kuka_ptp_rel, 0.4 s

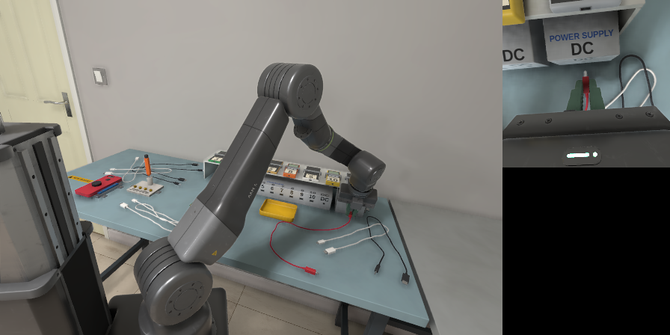R joints -30 45 70 16 47 -42, 618 308 39, 17 34 -92, 89 -45 0, 10. Torso joints 339. Base. Camera 144 -355 505, 15 91 -40, 99 -14 5

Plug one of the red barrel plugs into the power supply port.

PTP_REL {A1 -0.04, A2 0.02, A3 -0.03, A4 -0.02, A5 0.00, A6 0.06}
GRIP(0.1)
